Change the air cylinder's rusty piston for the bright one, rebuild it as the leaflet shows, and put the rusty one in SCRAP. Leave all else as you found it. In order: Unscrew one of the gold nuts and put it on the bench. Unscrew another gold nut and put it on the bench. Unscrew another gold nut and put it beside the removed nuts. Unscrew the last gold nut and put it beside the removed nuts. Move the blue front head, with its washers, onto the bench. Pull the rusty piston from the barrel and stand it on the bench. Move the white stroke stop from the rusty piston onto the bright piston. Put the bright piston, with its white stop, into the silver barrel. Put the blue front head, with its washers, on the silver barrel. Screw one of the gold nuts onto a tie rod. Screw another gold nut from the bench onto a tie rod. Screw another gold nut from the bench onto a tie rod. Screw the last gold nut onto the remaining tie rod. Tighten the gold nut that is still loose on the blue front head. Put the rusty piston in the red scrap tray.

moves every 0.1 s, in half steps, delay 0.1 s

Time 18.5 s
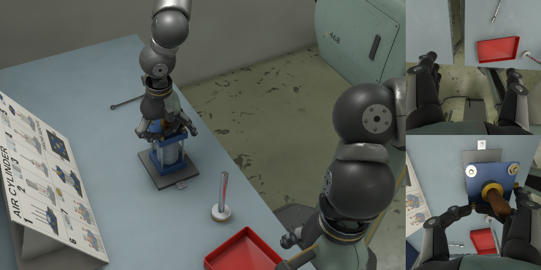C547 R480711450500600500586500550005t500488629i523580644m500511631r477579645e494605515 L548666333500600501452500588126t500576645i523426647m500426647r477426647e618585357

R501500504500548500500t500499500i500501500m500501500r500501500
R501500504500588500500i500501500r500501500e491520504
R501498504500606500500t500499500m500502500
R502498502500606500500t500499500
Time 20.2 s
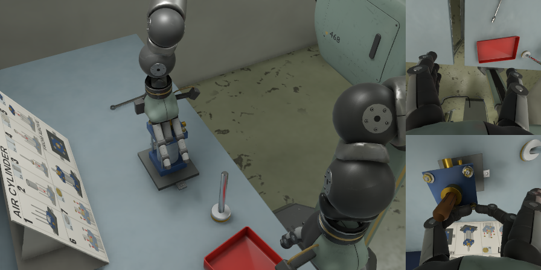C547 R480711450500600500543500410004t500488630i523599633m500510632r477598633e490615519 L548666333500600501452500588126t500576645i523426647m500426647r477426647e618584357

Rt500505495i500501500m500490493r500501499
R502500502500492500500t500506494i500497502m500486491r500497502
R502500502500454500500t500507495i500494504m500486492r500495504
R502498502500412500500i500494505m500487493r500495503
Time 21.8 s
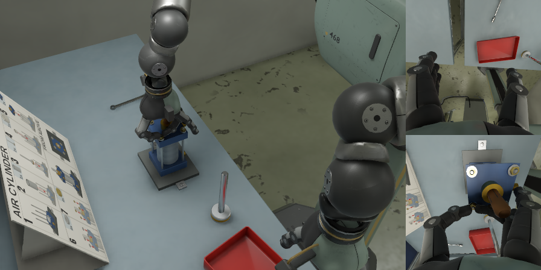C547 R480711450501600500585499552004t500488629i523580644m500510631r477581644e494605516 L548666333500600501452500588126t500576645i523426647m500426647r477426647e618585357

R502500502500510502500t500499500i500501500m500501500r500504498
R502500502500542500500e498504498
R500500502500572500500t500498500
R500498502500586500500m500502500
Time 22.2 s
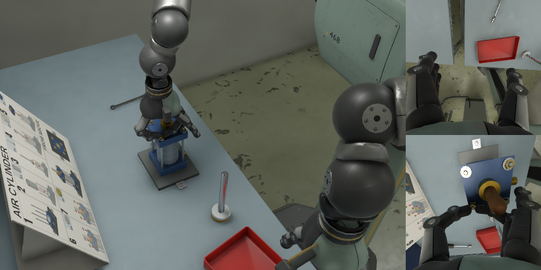C547 R480711450500600500595500532005t500488629i523581644m500511631r477585642e494606516 L548666333500600501452500588126t500576645i523426647m500426647r477426647e618585357

R502498502500590500500
R501500504500590500500i500504498r500503498
R501500504500588500500i500512493r500510493
R502498502500588500500i500516489r500512492e494518499
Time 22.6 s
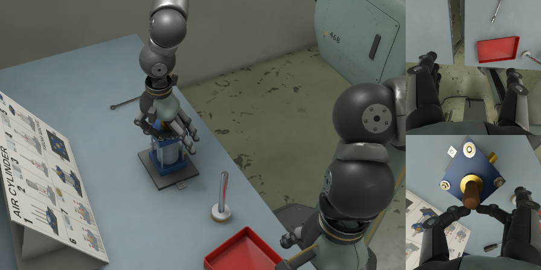C547 R480712450500600500594500466008t500486629i523583643m500512631r477587641e492611518 L548666333500600501452500588126t500576645i523426647m500426647r477426647e618585357

R502498502500588500500i500515490r500512491
R502498502500588500500i500511492r500508493
R502500502500582500500i500507495r500505495
R500498502500550500500r500504497
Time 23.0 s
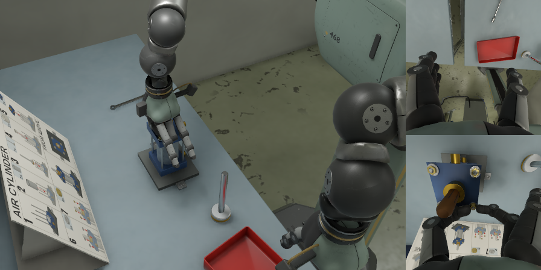C547 R480712450500600500552500415008t500486629i523601631m500512631r477599631e490615519 L548666333500600501452500588126t500576645i523426647m500426647r477426647e618584357

Re501498494
Ri500501499
hold
R504500503500500500500t500502500m500498500
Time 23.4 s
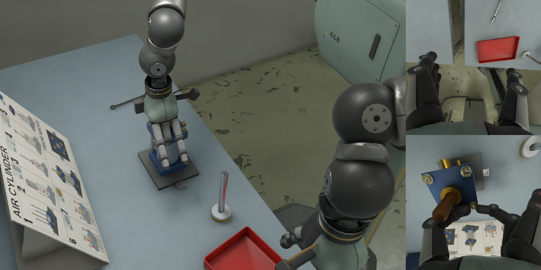C547 R480711450500600500539500408008t500486629i523602630m500512631r477603629e490615519 L548666333500600501452500588126t500576645i523426647m500426647r477426647e618584357

Rt500505500m500495500
Rm500495500
Rt500500499m500499499
Rt500503497i500498501m500494496r500499501
Ri500496503r500497503
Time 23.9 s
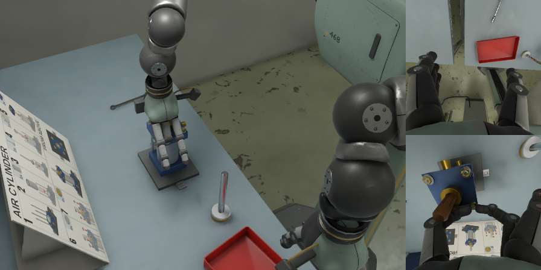C547 R480711450500600500539500408005t500488630i523602630m500511631r477603629e490615519 L548666333500600501452500588126t500576645i523426647m500426647r477426647e618584357

R502498502500492500500t500504497i500494505m500493496r500496504
R502498502500454500500t500505497r500495504
R502498502500412500500i500494504m500492496r500495504
R502498502500394500500t500506497i500493505m500491495r500497503e508478489
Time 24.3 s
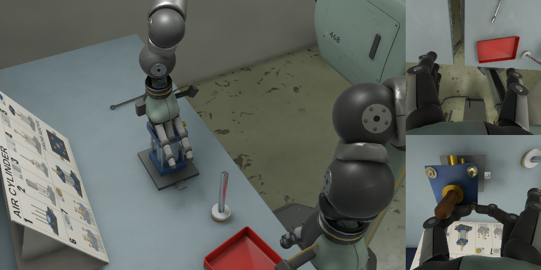C547 R480711450500600500560500420005t500488629i523596634m500511631r477596635e490615519 L548666333500600501452500588126t500576645i523426647m500426647r477426647e618584357

R500498502498390500500i500493504m500490495r500499501
R500498502498390500500t500507496i500494504m500490494r500499501
R502498502500390502500i500494504m500489494r500498501e511476488
R502500502500390502500t500507495i500495503m500488493r500497502
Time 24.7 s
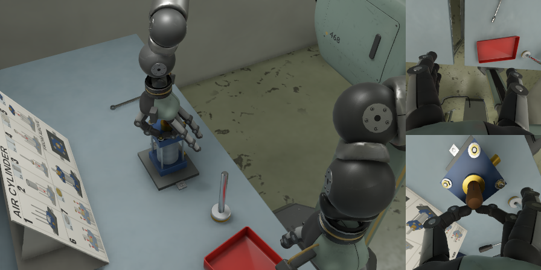C547 R480711450500600500600500491005t500488629i523588639m500511631r477594637e492610517 L548666333500600501452500588126t500576645i523426647m500426647r477426647e618585357

R502500502500398500500t500508495i500493504m500487492r500497502
R502500502500438500500i500494503r500494503
R502500502500478500500i500494503r500495503
Rr500495503
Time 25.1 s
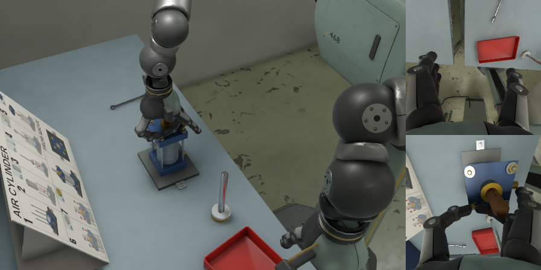C547 R480711450500600500587500548005t500488629i523581643m500511631r477588640e494606516 L548666333500600501452500588126t500576645i523426647m500426647r477426647e618585357

Rr500494503
Rt500506496m500490494r500496502
R502500502500502500500t500502499i500499500m500496498r500501499
R502500502500510500500t500499500i500501500m500501500r500504498
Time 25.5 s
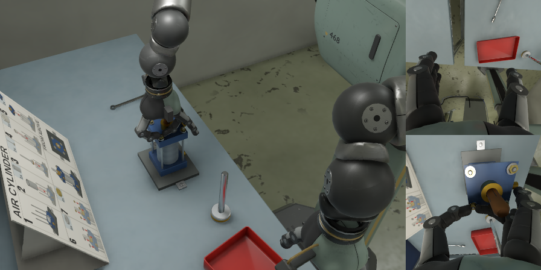C547 R480711450500600500587500549005t500488629i523579644m500511631r477582643e494606516 L548666333500600501452500588126t500576645i523426647m500426647r477426647e618585357

R502500502500542500500i500501500e496508499
R502500502500576500500t500499500
R502498502500592500500t500499500m500501500
R501498504500594500500i500509495r500507496e493520505
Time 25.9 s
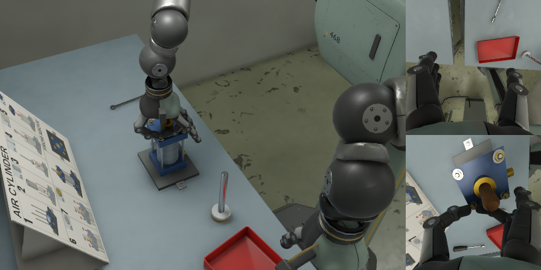C547 R480712450500600500599500511007t500487629i523580644m500511631r477586641e493607516 L548666333500600501452500588126t500576645i523426647m500426647r477426647e618584357

R501498504500594500500i500512493r500509494
R502498502500594500500i500513492r500510493
R502498502500594500500i500512491r500508494
R502500502500588500500i500510492r500508493e494518499
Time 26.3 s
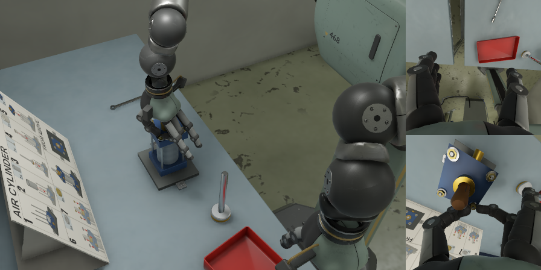C547 R480711450500600500582500442007t500487629i523593637m500512631r477595636e491612518 L548666333500600501452500588126t500576645i523426647m500426647r477426647e618585357

R502500502500554500500i500508494r500504497
Rr500504496
Ri500502498
Rr500503497
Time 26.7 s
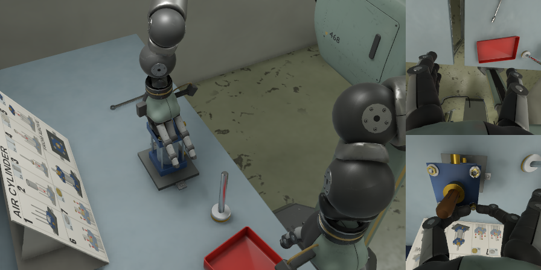C547 R480712450500600500558500419007t500487629i523602630m500512631r477600631e490614519 L548666333500600501452500588126t500576645i523426647m500426647r477426647e618585357

Rt500502500i500501499m500498500
Rt500505500m500495500
Rm500495500
Rt500500499m500499499
Rt500502497i500498502m500494496r500499501
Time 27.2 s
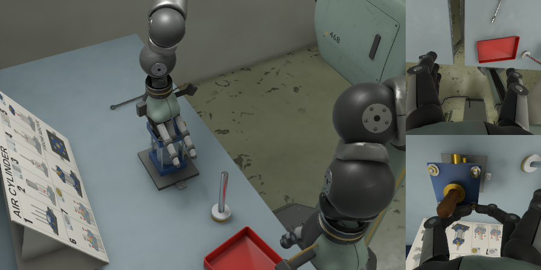C547 R480711450500600500559500419004t500488630i523603629m500510632r477602629e490614519 L548666333500600501452500588126t500576645i523426647m500426647r477426647e618585357

Ri500494505r500496504
R500500502500494500500t500504498i500494505m500494497r500495505
R499498504500460500500i500494505m500493497r500494505
R499498504500422502500t500505497i500494505m500493496
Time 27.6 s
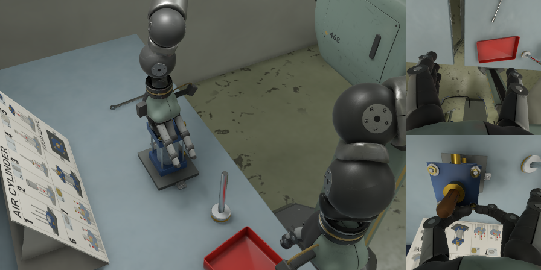C547 R480711450500600500560500420004t500488629i523598633m500510631r477600632e490614519 L548666333500600501452500588126t500576645i523426647m500426647r477426647e618585357

R502500502500406502500t500505497i500494505m500491495r500496503e508478489
R502500502500402500500r500495503
R502498502500402500500t500506496i500499501m500490494r500495504
R502498502500402500500t500507496m500489494r500494504
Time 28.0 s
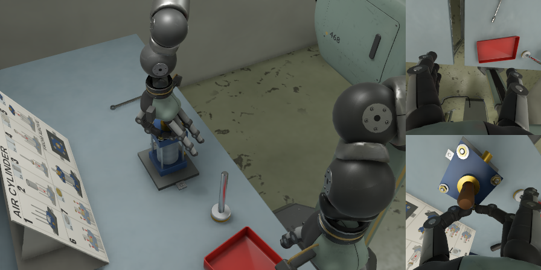C547 R480711450500600500596500473004t500488629i523592638m500510631r477594636e492610517 L548666333500600501452500588126t500576645i523426647m500426647r477426647e618585357

R502500502500402500500i500499500m500488493r500494504e509480486
R502498502500410500500t500508495i500498501r500497502
R502500502500444500500i500498501m500487492r500497502
hold
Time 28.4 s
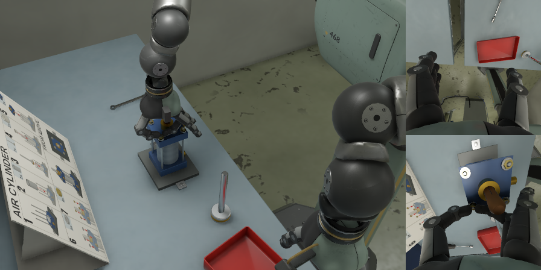C547 R480711450500600500590500545004t500488629i523589640m500510631r477588641e494605516 L548666333500600500452500588126t500576645i523426647m500426647r477426647e618584357

R502500502498496500500
Ri500503498
hold
R502500502500502500500t500506497i500503498m500490495
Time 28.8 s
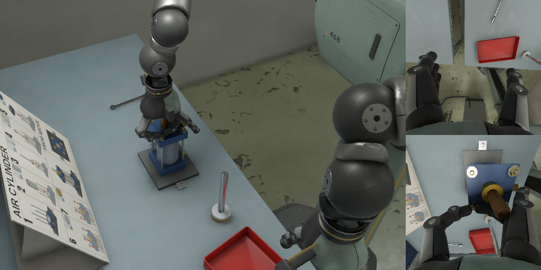C547 R480711450500600500585500553004t500488629i523585642m500510631r477586642e494605516 L548666333500600501452500588126t500576645i523426647m500426647r477426647e618584357

R502500500500504500500t500502499i500501499m500496498
R502500500500510500500t500499500i500501500m500501500
R502500502500540500500
R502500502500572500500t500499500i500502499
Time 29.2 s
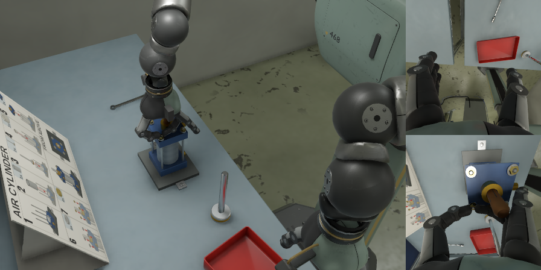C547 R480711450500600500587500549004t500488629i523584643m500510631r477586642e494605516 L548666333500600501452500588126t500576645i523426647m500426647r477426647e618584357

R502498502500586500500t500498500m500502500e494518499
R500498502500588500500i500502499r500502499
R502498502500588500500t500499500i500503498r500503498
R502500502500588500500i500508495r500508494
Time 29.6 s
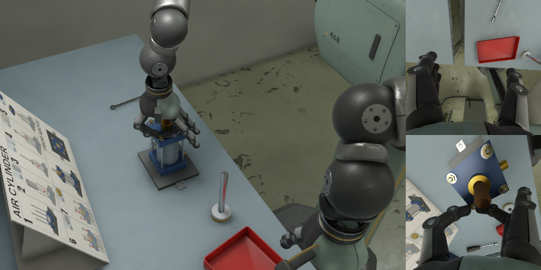C547 R480711450500600500600500491007t500486629i523586642m500512631r477586642e492609517 L548666333500600501452500588126t500576645i523426647m500426647r477426647e618585357

R501500504500590500500i500509493r500509493e494518499
R501498504500588500500i500507495
R502496502500588500500i500510492
R502500502500582498500i500508493
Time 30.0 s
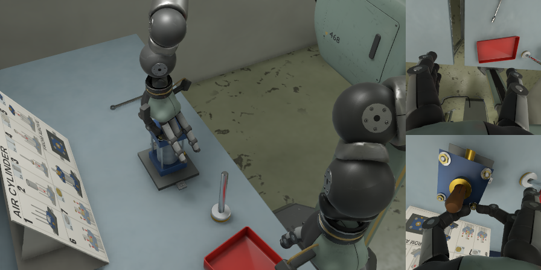C547 R480711450500600500572500431008t500486629i523594636m500512631r477591638e491613519 L548666333500600501452500588126t500576645i523426647m500426647r477426647e618584357

R502500502500550500500r500506496
R502498502500516500500i500504496r500511491
Ri500504496r500509492
Ri500504496r500505495
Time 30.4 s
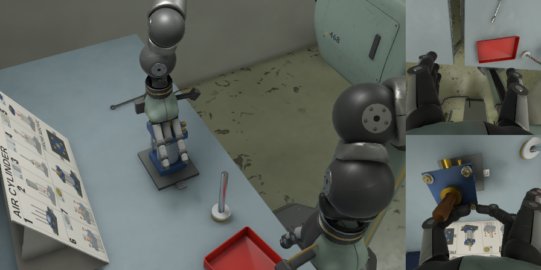C547 R480711450500600500540500408008t500486629i523598633m500512631r477597634e490616519 L548666333500600501452500588126t500576645i523426647m500426647r477426647e618585357

Rt500502500m500498500
Rt500505500m500495500
Rm500495500
Rt500500499m500499500
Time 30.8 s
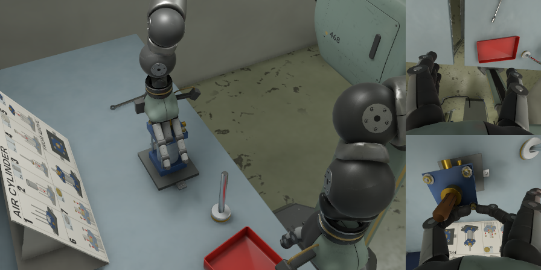C547 R480711450500600500540500409005t500488629i523598633m500511631r477602629e490616519 L548666333500600501452500588126t500576645i523426647m500426647r477426647e618585357

Rt500502497i500504497m500495496r500499501
Rt500505495i500501499m500490493r500497503
R499500504500492500500t500508495i500497503m500487492r500494505
R501500504500454500500i500494505r500494505e504490491
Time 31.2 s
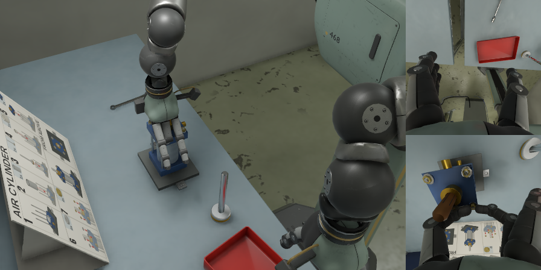C547 R480711450500600500541500409005t500487629i523599632m500510631r477601630e490616519 L548666333500600501452500588126t500576645i523426647m500426647r477426647e618585357

R501498504500412502500i500494505r500494505
R502500502500394502500i500494505r500494505
R500500502500392500500i500495504r500493505e509476487
R500500502500390500500r500493504
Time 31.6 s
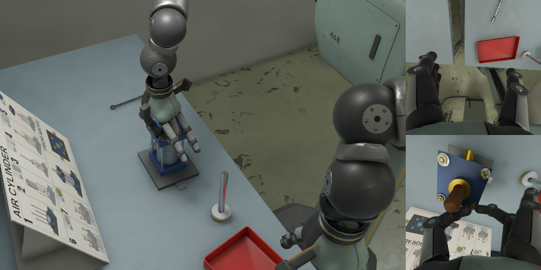C547 R480711450499600500583501444005t500488629i523593637m500510631r477595636e491613518 L548666333500600501452500588126t500576645i523426647m500426647r477426647e618585357

R500500502500390500500r500493504
R502500502500390500500i500499501r500493504e511478488
R502500502500398500500r500493504
R502500502500436500500r500493504
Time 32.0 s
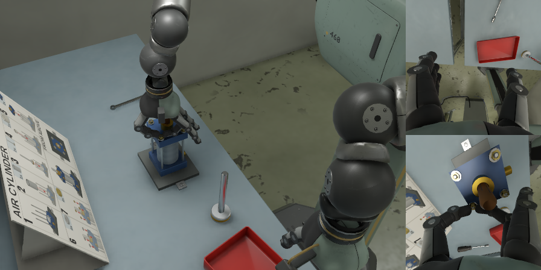C547 R480711450500600500597500524005t500488629i523588640m500511631r477586641e493607516 L548666333500600501452500588126t500576645i523426647m500426647r477426647e618585357

hold
hold
hold
Rt500504498m500493497
R502500502500510500500t500500499m500499500r500501500
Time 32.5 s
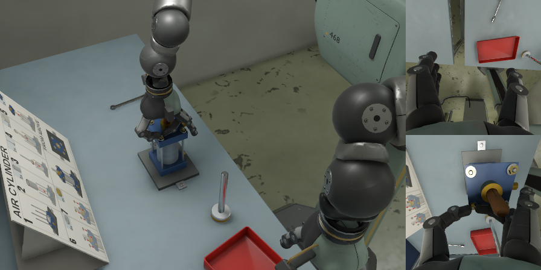C547 R480711450500600500587500550005t500488629i523589640m500511631r477579645e494605516 L548666333500600501452500588126t500576645i523426647m500426647r477426647e618585357

R502500502500544500500t500499500m500501500
R500500502500578500500t500499500e493516503
R500500502498594500500t500499500
R502498502500596500500m500501500
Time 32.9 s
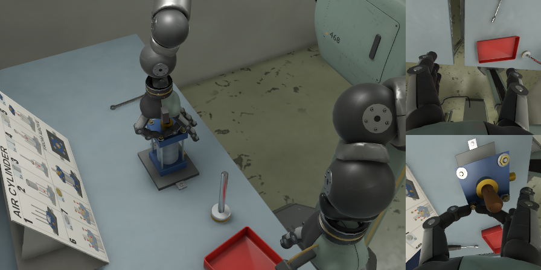C547 R480711450500600500598500521006t500487629i523589640m500511631r477580645e493607516 L548666333500600501452500588126t500576645i523426647m500426647r477426647e618585357

R501498504500594500500
R502498502500594500500e494520501
R502498502500594500500i500505496r500508495
R502498502500586500500i500507495r500509494
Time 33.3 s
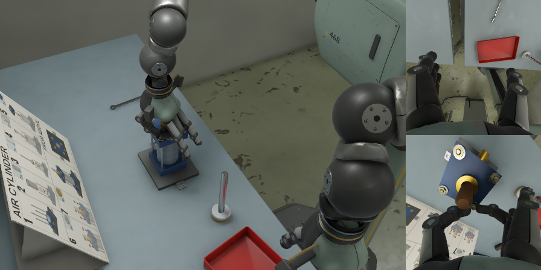C547 R480711450500600500587500450008t500486629i523589640m500512631r477580645e491612518 L548666333500600501452500588126t500576645i523426647m500426647r477426647e618585357

R501500504500554500500i500508494r500511493
R502500502500518500500i500508493r500513491
Rr500512491
hold
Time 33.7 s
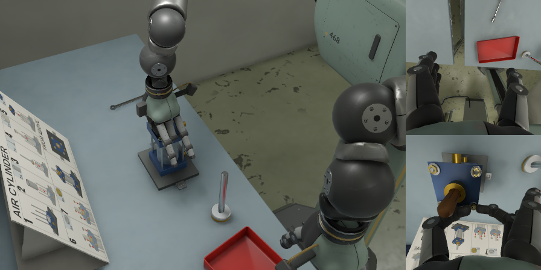C547 R480711450500600500559500419008t500487629i523596635m500512631r477592637e490615519 L548666333500600501452500588126t500576645i523426647m500426647r477426647e618585357

Rt500502500i500506494m500498499r500506495
Rt500505500m500494499
Rm500495500
Rt500504500m500500501
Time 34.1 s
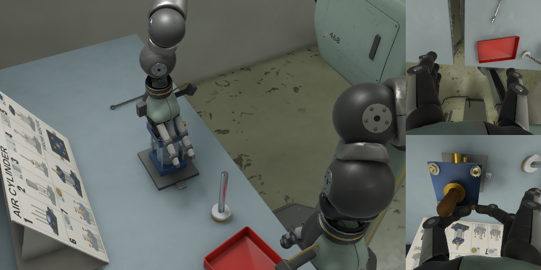C547 R480711450500600500559500419004t500488629i523597634m500510631r477602630e490615519 L548666333500600501452500588126t500576645i523426647m500426647r477426647e618585357

Rt500502498i500504496m500496497r500499501
Rt500504496i500501499m500491494r500494505
R502500502500494500500t500507494i500498502m500487491
R502500502500460500500t500507495i500496503m500487492r500494505
